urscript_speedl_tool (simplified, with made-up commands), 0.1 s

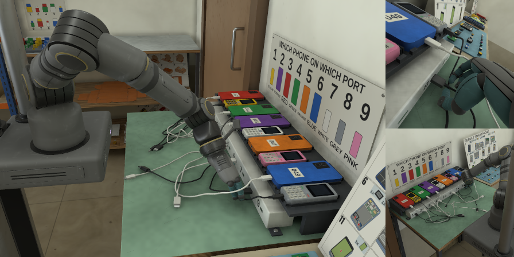R 118 486 590, 37 93 6, 16 0 -99, 7, tips 15 26 90, 15 53 91, 5 36 62. Base. Camera 502, 1 46 89, 100 -1 0

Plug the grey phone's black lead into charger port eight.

speedl(in_tool([0.000, 0.000, 0.000, 0.00, 0.00, 0.00]), a=5)
rq_move(235)
set_thumb([0.000, 0.000, 0.000])
set_index([0.000, 0.000, 0.000])
set_middle([0.000, 0.000, 0.000])
set_base([0.000, 0.000, 0.00])
